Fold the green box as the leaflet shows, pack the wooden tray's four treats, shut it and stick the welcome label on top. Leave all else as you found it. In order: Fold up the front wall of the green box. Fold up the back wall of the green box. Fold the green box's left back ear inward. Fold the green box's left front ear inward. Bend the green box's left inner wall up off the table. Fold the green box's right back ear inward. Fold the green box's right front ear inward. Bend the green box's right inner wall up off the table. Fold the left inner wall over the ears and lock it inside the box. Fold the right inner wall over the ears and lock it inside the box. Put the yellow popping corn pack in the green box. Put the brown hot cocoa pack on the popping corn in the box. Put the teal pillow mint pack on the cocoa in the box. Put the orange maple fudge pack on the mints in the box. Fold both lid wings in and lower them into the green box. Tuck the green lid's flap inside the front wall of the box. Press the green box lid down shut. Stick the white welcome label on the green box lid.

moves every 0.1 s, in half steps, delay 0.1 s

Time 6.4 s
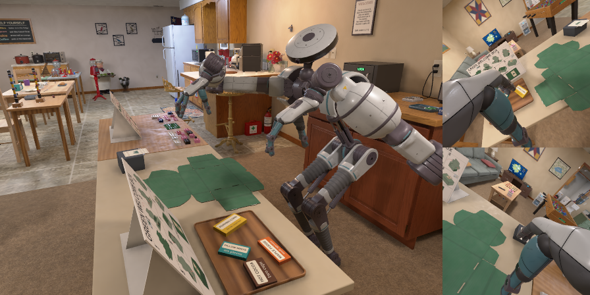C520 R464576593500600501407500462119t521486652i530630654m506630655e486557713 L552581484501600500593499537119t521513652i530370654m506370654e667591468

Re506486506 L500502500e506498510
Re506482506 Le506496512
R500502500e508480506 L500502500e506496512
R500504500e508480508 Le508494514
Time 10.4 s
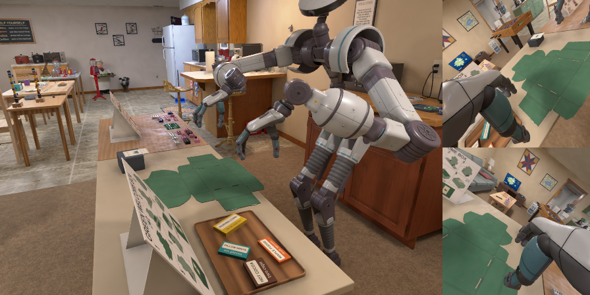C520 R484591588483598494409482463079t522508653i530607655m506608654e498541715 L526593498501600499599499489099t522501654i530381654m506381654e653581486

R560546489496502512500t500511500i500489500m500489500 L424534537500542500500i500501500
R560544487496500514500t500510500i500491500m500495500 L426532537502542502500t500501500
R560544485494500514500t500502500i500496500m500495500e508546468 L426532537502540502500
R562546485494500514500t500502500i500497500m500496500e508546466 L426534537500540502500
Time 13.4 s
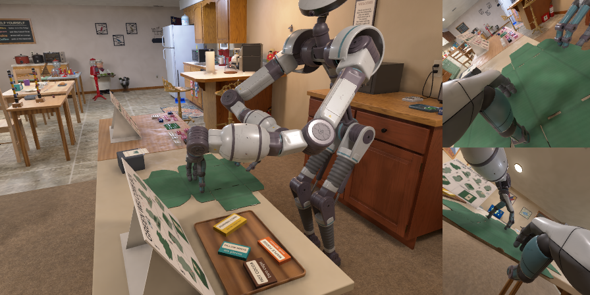C520 R520640576443579478426439471050t521523653i530593655m506593654e513582690 L469636527500600499536499407100t522502654i530382654m506382654e584583513

R466504486e488486496 L506520500
R464498486e488484498
R472486488502500492500e486482506
R480472492504500486500e482474510 Lm501499502
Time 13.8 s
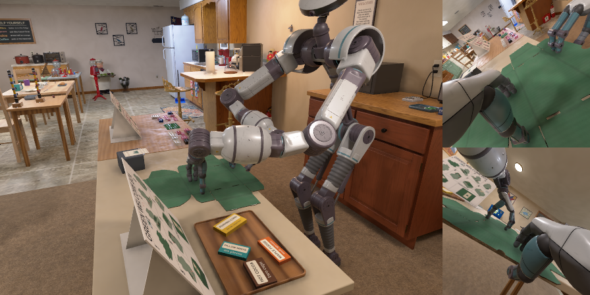C520 R514640574444580479425440471050t521523653i530593655m506593654e510579689 L470636527499600500537501407100t522502654i530382654m505382653e585584512

R486474496508500478500
R486480496510500474500
R486464494510500474500e480466510
R482440492510498476500t500502500e474454508 L502518500t500500499
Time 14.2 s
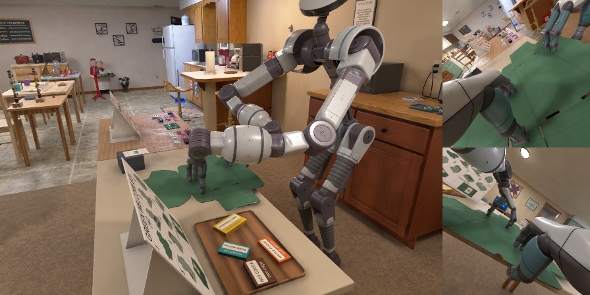C520 R513635573458589484417455468051t521521653i530593655m506593654e507574691 L470636527498600500537501407100t522502654i530382654m505382654e585584512

R472414488508500476500e468442506 Lm502499502
R462406486508500476500t500503501e466438504
R452402479510500476500t500504501e466434500
R442406477510500476500t500505500e470432496
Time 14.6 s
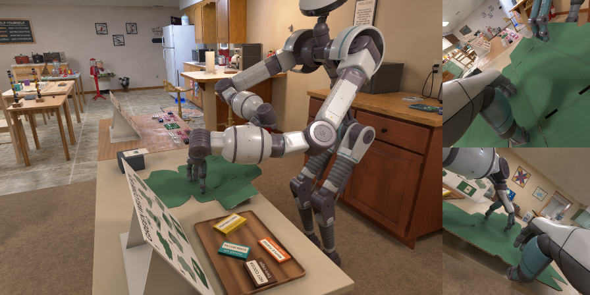C520 R508618571473596489411471465053t521519654i530593655m506593654e501562692 L470636527498600501537501407100t522502653i530382654m505382654e585584512

R432412473508500478500t500507500e472432494 L502518500494502494500t500500501m502498502
R426420471508500480500t501507499e476438490
R420428469506500486500t501507499e480446488
R416432467t501507499e482450486
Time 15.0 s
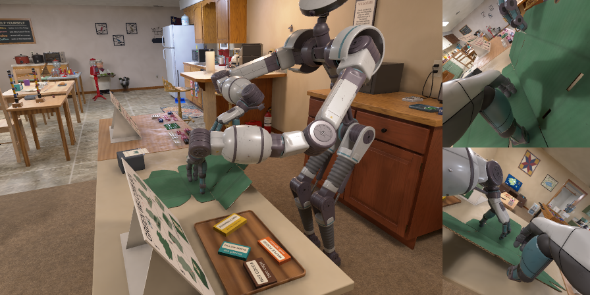C520 R495601566486599495408485464050t521523653i530593655m506593654e496550690 L470636527498600500537501407100t521502653i530382654m506382655e585584512

R414442467e484458486
R424454471e488468486 Lm501498501
R480490492e498494498
R544532519e508522510
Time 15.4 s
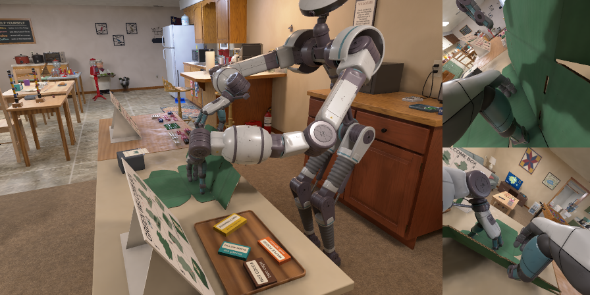C520 R483592562487599495408486464048t522525653i530593655m506593654e494543688 L469636527498600501537501407100t522502654i530382654m506382655e585584512

R582564533498500502500t500502500e514544518
R586576535498500506500e518552516 L504512502
R578586533496500514500t500500501e522560512 L506478504
R572592529492500520500t500499500e528566510 L516440506
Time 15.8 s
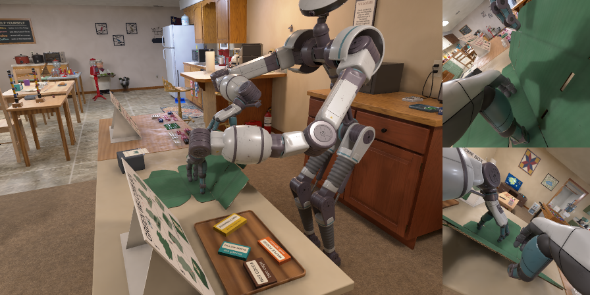C520 R499606568482598493409481464047t522526653i530593655m506593654e497553692 L470635527499600500537500407101t522502654i530382654m506380656e586584512

R566600527490500524500t500499500e530570506 L542430519m500500499
R560602523490500526500t500498500e534570500 L572448529m499502499
R550612519492500524500t500498500e536574496 L592488535
R536608512494500520500t500498500e536566494 L584508531
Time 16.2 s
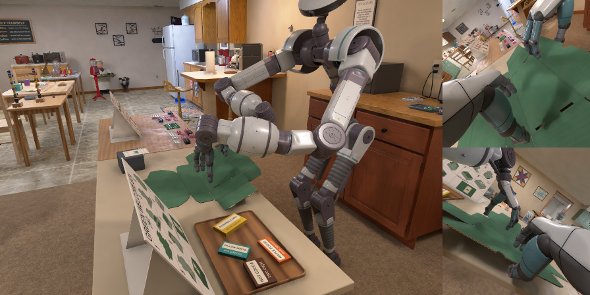C520 R510626572466593486413463466048t521524653i530593655m506593654e504568692 L482625532500600497536498407100t522502654i530382654m506381655e597586506

R520574506496500512500e524542496 L556542521
L524560510
R496500500 L506558504
R494494500 L500544502
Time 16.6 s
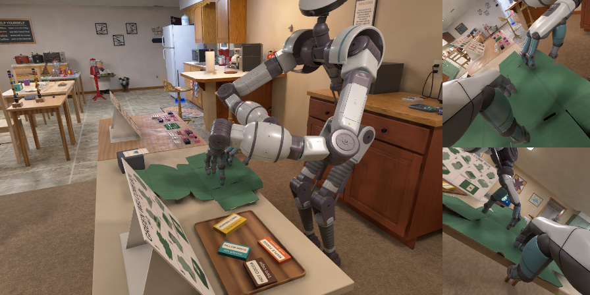C520 R512635573460591485416458467050t521523653i530593655m506593654e507573692 L490634535500600498536498407100t522502654i530382654m506382655e604591506

R492488498 L500532500
R494486498 L502534498
L502532500
R496498498t500503500
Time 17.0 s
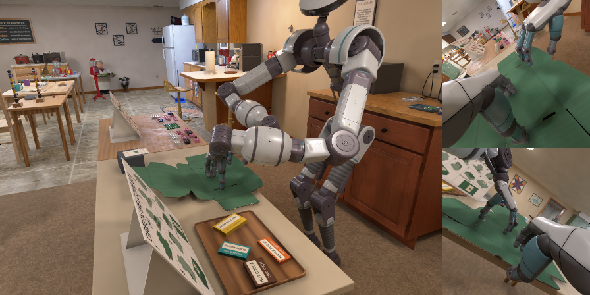C520 R512633573460590485416457467052t521520654i530593655m506593654e506572692 L490636535499600500536501407100t521502654i530382654m506382653e605592507

L502526500
Rt500505499 L502526498t500499500
hold
R492498498t500506499 Lm499500502
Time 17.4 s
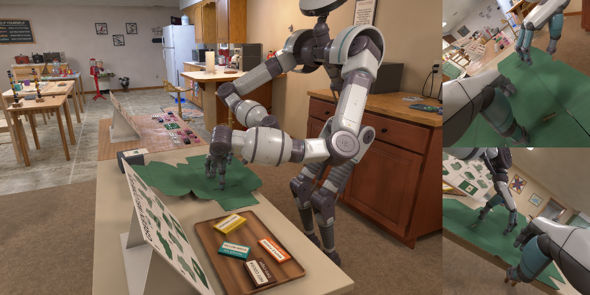C520 R512633573460590485416457467052t521521653i530593655m506593654e506572692 L490636535499600500536501407101t522503653i530382654m506382653e605593507

R486496496
R480490494502498496500t500506500
R474480490504498490500e484472504 Lt500498500m499499503
R468474488506500484500t501508500e480466502
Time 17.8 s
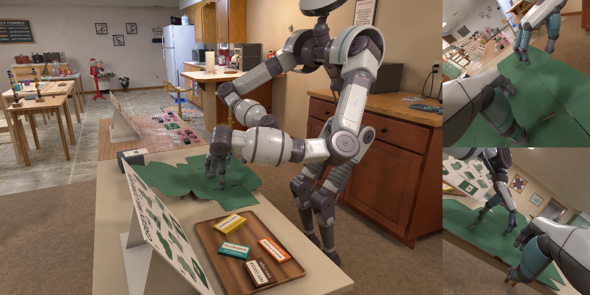C520 R510631572463592485415460466053t521519653i530593655m506593654e505570693 L490636535498600500536501407100t522503653i530382654m505382654e605593507

R468476488508500480500t501509499e482466500
R472484490510500476500t501502500i500496500m500497500e486472500 Lm501500502
R474484490510500476500t501500500i500493500m500493500e486472500
R474486490508500476500t500499500i500490500m500490500e488474498 Lm501500502
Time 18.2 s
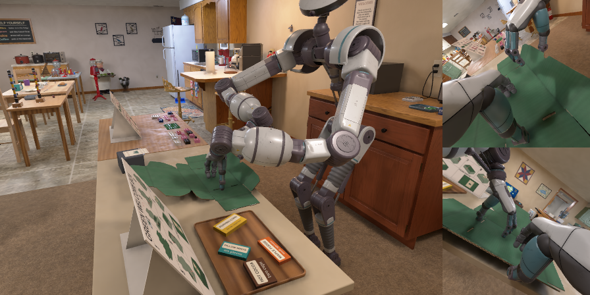C520 R505627571477597491410475464050t521519653i530589655m506590654e502564693 L490636535498600501536501407100t522502653i530382654m505382654e605593507

R474488490508500478500i500495500m500495500e488474496 Lt499499500
R472488488508500478500i500494500m500495500
R472490488510500476500t500504500i500499500m500500499
R468490486508500480500t501509499i500497499m500499499
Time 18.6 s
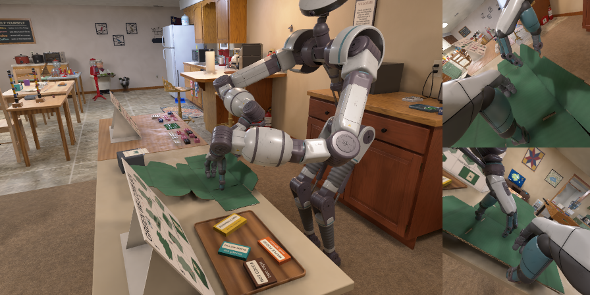C520 R502625569491600497408491463045t521517654i530582655m506583654e500560692 L489636535498600501537501407100t522503653i530382654m506382654e605593507

R460488483506500486500t501515498i500495498m500498499 Lt499498500
R452494479t501517498i500493498m500497499e492482490
R442502477500500498500e494486488
R440518475498500504500t501514498i500494499m500495500e498496488
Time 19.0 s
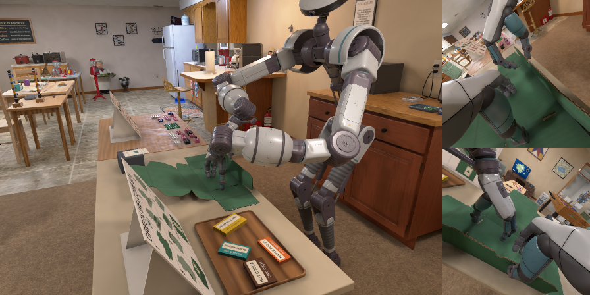C520 R494624566497600499407497463031t522526653i530576653m506580653e498557690 L489636535498600501537502407100t522502653i530382654m506382654e605593507

R442532477496500506500t501512498e502508488
R458534483496500506500t501511498i500496500m500495500 Lt499498501
R476522492t500506499i500499501m500498500
R498504500502500498500t500502500i500502501
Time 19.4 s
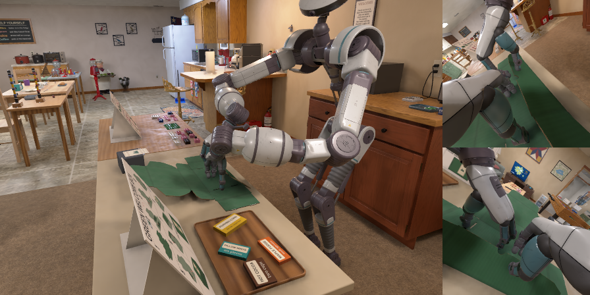C520 R486628563494600497407494463023t521530652i530571653m506575653e499558688 L490636535498600501537501407100t521502653i530382654m506382654e605593507

R516490508504500492500 Lt499498500
R532482514504500490500
R542480519t500503500i500499501m500499501e498492512
R548486521502500496500t500503500i500498500e498496510
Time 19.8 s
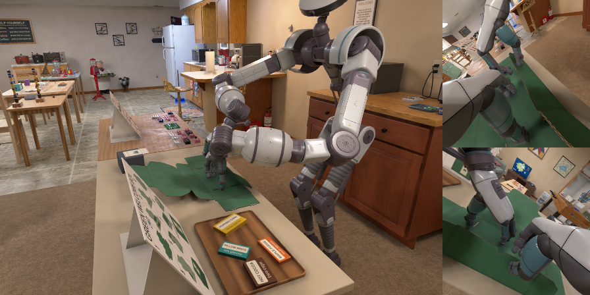C520 R492625566499600499407499463021t522532652i530573654m506575654e498557690 L489636535498600501537501407100t522502653i530382654m506382654e605593507

R552494521t500503500m500498500e502502510
R544510517t500505500i500497500m500497500e506512506 Lt498498500
R528528506t500505500i500497500e508516498
R514544498t500506499i500496499m500497499e508522492
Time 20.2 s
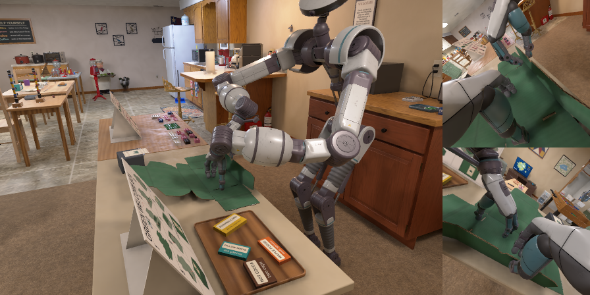C520 R501625569500600500407500463014t522536652i530570654m506572654e499558691 L490636535498600501537502407100t521502653i530382654m506382654e605593507

R508548490t500506499i500495499m500496499e508524486
R504546484t500506498i500495499m500496499e508522482
R500544480t501506499i500496500m500497500e510520478
R498534482t501506499i500496499m500497500
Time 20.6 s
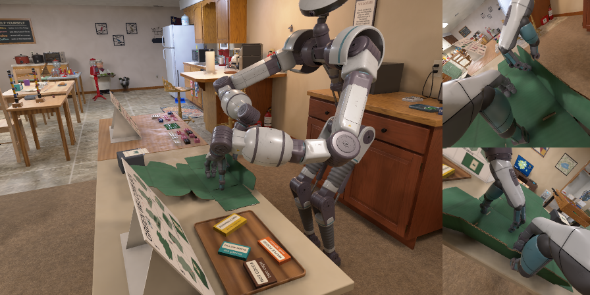C520 R503634566500600500407500463003t522542651i530564653m506568653e501563688 L490636535498600501537502407100t521502653i530382654m506382654e605593507

Rt501507499i500496499m500497500
R498510496t501508498i500495498m500496499 L502502500
R496512498t501509498i500495499 L502460500
R498516498i500495499m500497500 L500428482496496494500t501500500
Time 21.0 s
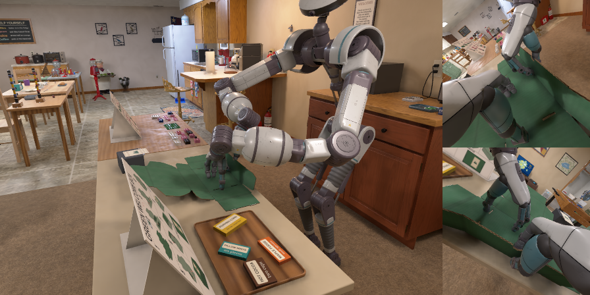C520 R503637565500600500407500463000t521543652i530562652m506564652e501564687 L490634535500600500537500407099t520501653i530382654m506381656e605592506

R498518500t501510498 L503416452498486498500t501501500m500500499
R500520502t501511497i499495499 L509448422500474498500
L509484400500468500500
L507510388500464500500m500500499
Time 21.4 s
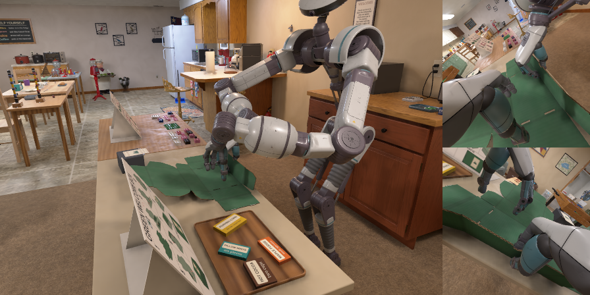C520 R503637565500600499407499463000t521542652i529561653m506563653e502564687 L491622521500600499550499414099t521502653i530382654m506381655e608587500

L508518386500464500500
L509516388500462500500
L510514386500462502500
L509516388500462502500
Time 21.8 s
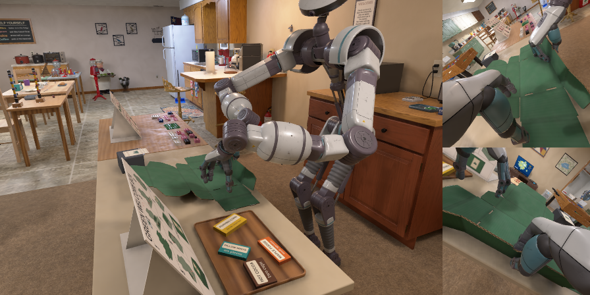C520 R502637565500600499407500463000t521542652i529560653m506563653e502564687 L493625499501600500571499430099t521502653i530382654m506382654e616586495

L508516386500464502500
L505514412500472500500
L503508454500484500500
L498504488
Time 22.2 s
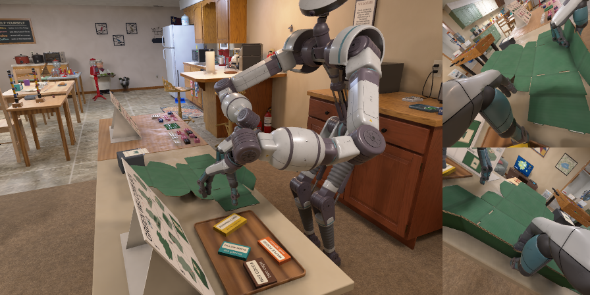C520 R502637565500600499407500463000t521542652i529560653m506562653e502564687 L494627481500600501584500445099t521502653i530382654m506382654e619585493

hold
hold
hold
hold
L498504500
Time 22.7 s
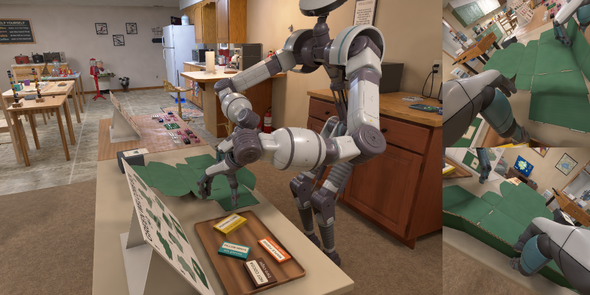C520 R502637565500600499407500463000t521542652i529560653m506562653e502564687 L494627481500600500584500445099t521502653i530382654m506382654e619585493

L496506500
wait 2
L498502498
hold
Rt502515496i500494497m500497499
Rt503524492i500488494m500494497
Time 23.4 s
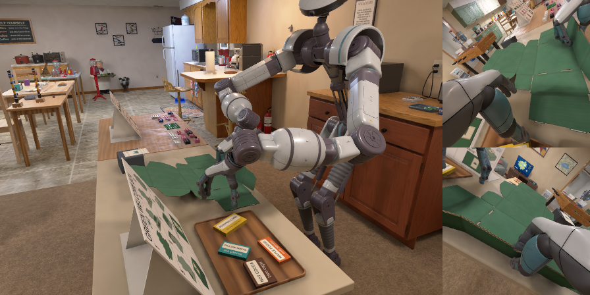C520 R502637565500600499407500463000t521542652i529560653m506562653e502564687 L494627481500600500584500445099t521502653i530382654m506382654e619585493

Rt504527490i500486493
R502520502t504528490i499484493m501493497
R502518502502498500500
R504510500i496486494
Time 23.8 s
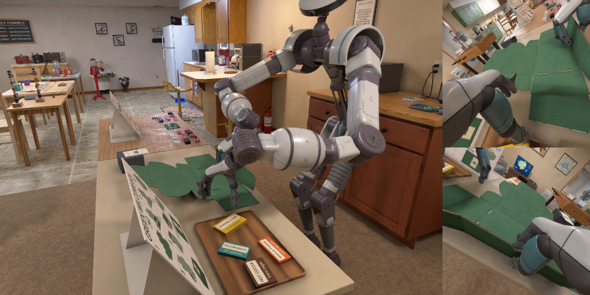C520 R502637565500600499407499463000t523542653i533559653m506561653e502564687 L494627481500600500584500445099t521502653i530382654m506382654e619585493

R500500504502496500500t502528489
R484500526502488498500e492480536
R463500554502480500500e489466572
R449500573500476500500e493458594
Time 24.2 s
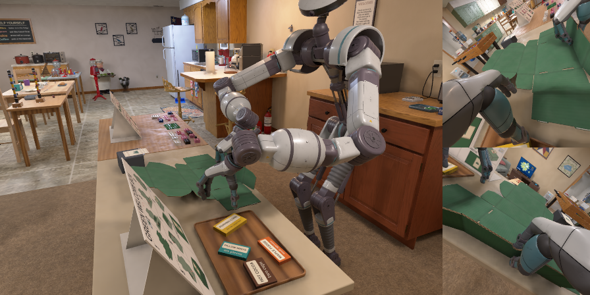C520 R499636570499600500410500456000t523542653i533559653m507561653e500561694 L494628481500600501584500445099t521502653i530382654m506382654e619585493

R447500575500474498500e499458598
R447500573500474498500e503458594
R447502571500474498500m500491495e505458590
R449502571500474500500e507458586
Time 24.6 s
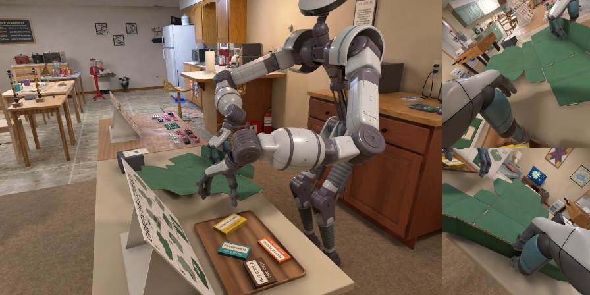C520 R489636584500600500419500441000t523542653i533559653m506562654e501553712 L493627481500600500584500445099t521502653i530382654m506382654e619585493

R451502567500476500500e509460576
R467506544
R488512518500494498500
R500516502
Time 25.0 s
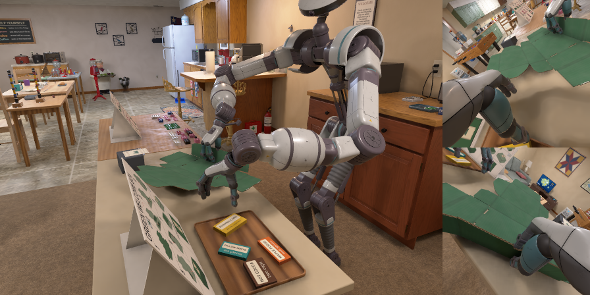C520 R482637594499600500427499432000t522542653i533559653m506562653e502548722 L493627481500600500584500445099t521502653i530382654m506382654e619585493

R500520500
R500520502
R500520502m501493496
hold
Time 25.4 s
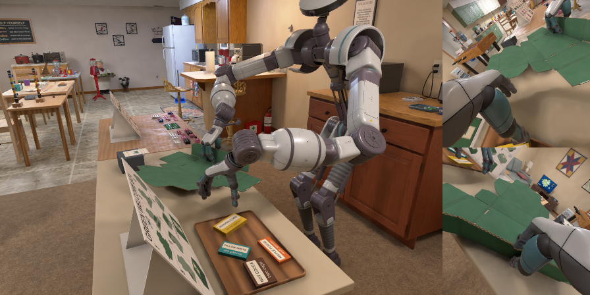C520 R482637593500600500427499432000t522542652i533558653m506562653e502548722 L494627481500600500584500445099t521502653i530382654m506382654e619585493

hold
Lt507497501i500496499
Lt538477501i502486497m500489500
Lt566443486i504461483m500468497
Lt563414462i506453473m500451488
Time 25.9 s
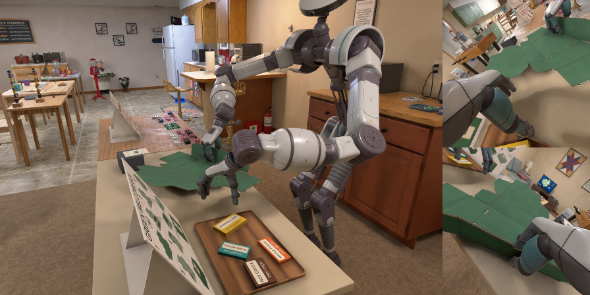C520 R482637593500600500427500432000t522542652i533558653m506562653e502548722 L494627481500600500584500445093t562478653i532363649m506367655e619585493

Lt523404444i505464475m500446474
Lt486425452m500464476
Lt475458472i502491491
Lt485484489i501494494m501494494
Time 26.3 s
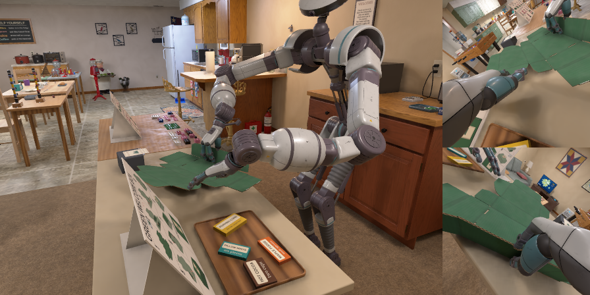C520 R482637593500600500427500432000t522542652i533558653m506562653e502548722 L494627481500600500584500445037t581377593i537326624m506313629e619585493

Lt492495499
R500520502500496500500 L498508490494496504500
R500520500500486500500 L500518476486486512500t498500501
R500520500502484500500 L504528466478480518500t501501500
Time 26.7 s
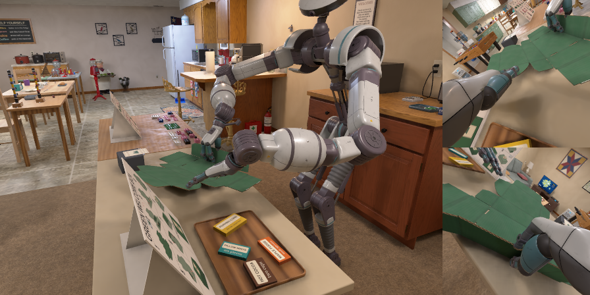C520 R482637593500600499430499429000t523542653i533558653m506561653e503547723 L493628479497600496586501449036t573372592i537322620m507310626e622586493

R500520500502490500500 L505532462476478520500t499500500
L503532460476478522500t499499500
L501532460476476522500
L503532462476476522500
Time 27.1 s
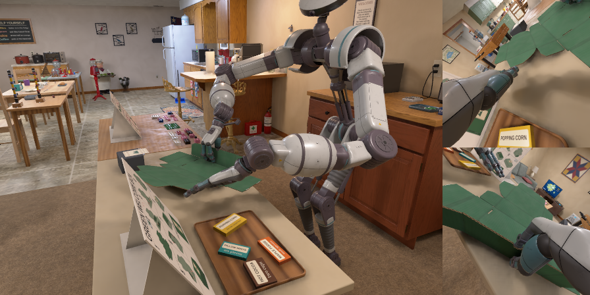C520 R482637593499600499433499426000t523542653i533559653m506560652e502546723 L494634471485597479593506463035t573372592i537322620m507310626e633591495

L500534464474478522500
L488538478476480520500
L464548506482484516500
L444550531488490510500
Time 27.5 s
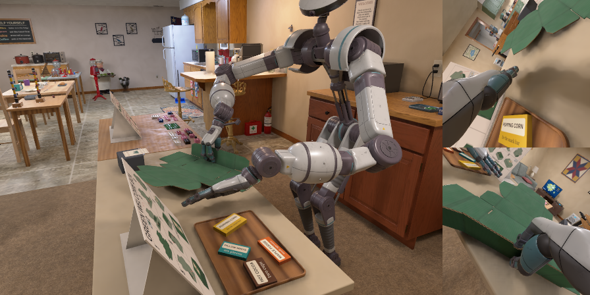C520 R482637593499600499433499426000t523542653i533559653m506560652e502546723 L491640466476590463596515475035t573372592i537322620m507310626e637598501

L433544547
L437530551
L447518545
L456508537
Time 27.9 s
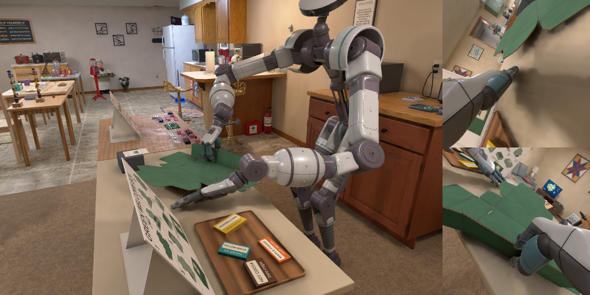C520 R482637593499600499433499426000t523542653i533559653m506560652e502546723 L480647475476588460596515476035t573372592i537322620m507310626e627603509

L458504535
L466488532506506500500
L478460520516516500500
L488436512524526498500i500504504
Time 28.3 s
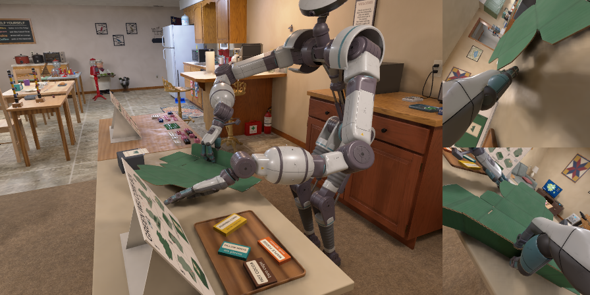C520 R482637593500600499433499426000t523542653i533559653m506560652e502546723 L473643482474590465595517472035t573372592i537322620m507310626e622602510

L496438516528530496500i500504503e487456454
L498446526528530494500i500502501
L500456536528530492500i500497496
L499462542528530488500
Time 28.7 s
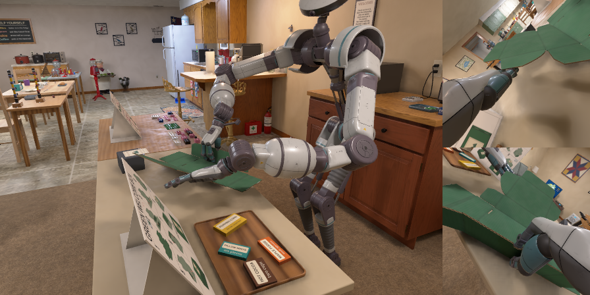C520 R482637593499600499433499426000t523542653i533559653m506560652e502546723 L473632488472595486588520457034t573372592i537325622m507310626e618595502

L501468544528532488500
L503476552524528486500
L501488564522522486500
L499496574518516488500
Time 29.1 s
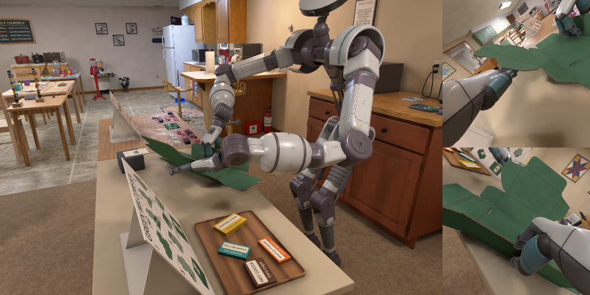C520 R482637593499600499433499426000t523542653i533559653m506560652e502546723 L474627499479598506580521444035t572372592i537323620m507310626e612591502

L499504578516514488500
R500520502498500502500 L501506578512510490500
R502520504490500510500 L501510578506506492500
R504520508482498518500 L503514580500502496500
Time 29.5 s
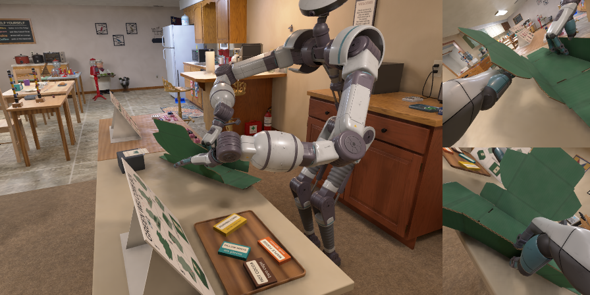C520 R482637593497600496433495426000t523541653i533558653m506560652e504548725 L475628515487598516577520440034t571372592i537323620m507310626e609593505

R506520508478498520500e533544540 L505516582494500500500
R504522508478500520500e535546538 L513518580486498504500t502501499
R504522506480500520500 L519518576478496512500t503501499
R504524506480500520500 L529518568472496518500
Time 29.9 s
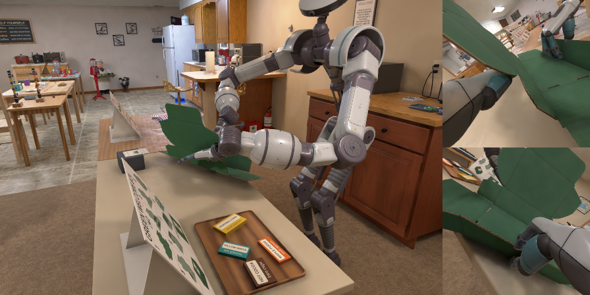C520 R483636594483597481435475428000t522542652i533558653m506562653e510555734 L478631531484598507578517440034t569371592i537323620m507310626e614599508

R502524506478500522500 L537516562470496522500t502500500
R500526506482500518500 L543520557466496520500
L545530553462496517500t507502500
L533530538468498514500
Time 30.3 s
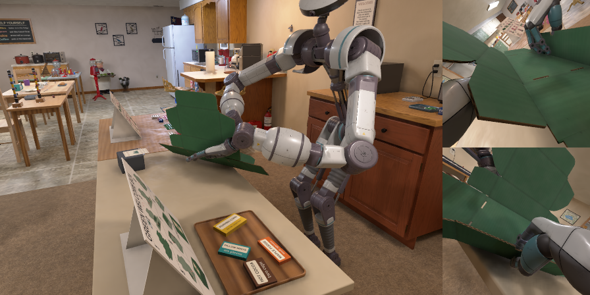C520 R484636595474591469439459432000t521542652i533557652m506564654e518562740 L486634542471595485579514440034t570371592i537323620m507310626e628605511

L516518518482500508500t506502499
Lt506503500
hold
R494528498502504502500
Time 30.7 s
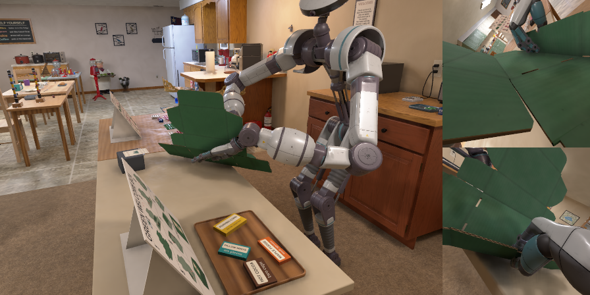C520 R484636595474591468440459432000t520542652i533556652m506565655e518562740 L488635543470593480578512438035t574373592i537323620m507310626e630606511

Lt503501500
Lt503501500
hold
Lt499500500
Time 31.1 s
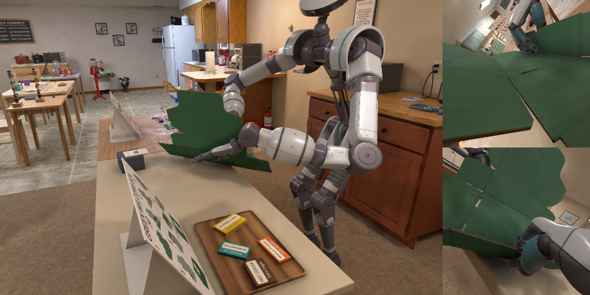C520 R484636595474591468439459432000t520542652i533556652m506565655e518563740 L489635543470593481577512438036t577374592i537323620m507310626e630606511

Lt498499500
hold
Lt499499499
hold
hold
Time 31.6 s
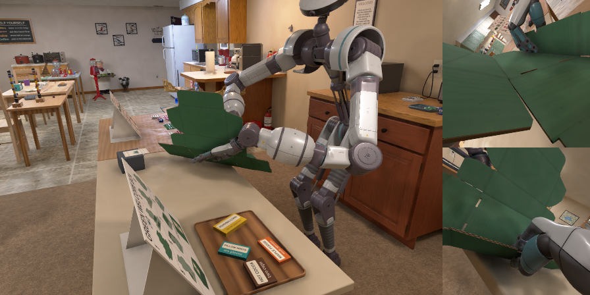C520 R484635595474591468439459432000t520542652i533556652m506565655e518563740 L489635543470593480577512438034t572372591i537323620m507310626e630606511

Lt500500499
hold
Lt501501500
Lt501500501
Lt500500501
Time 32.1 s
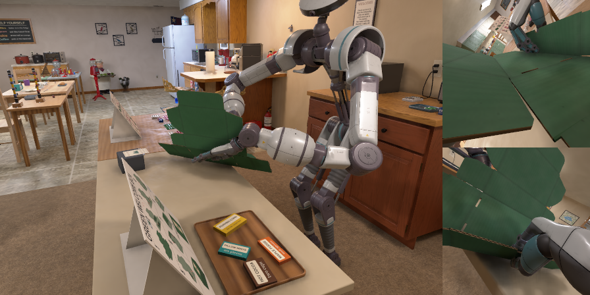C520 R484635595474591468439459432000t520542652i533556652m506565655e518563740 L489635543470593481577512438034t570371591i537323620m507310626e630606511

Lt501500500
Lt502501500
hold
Lt503501500
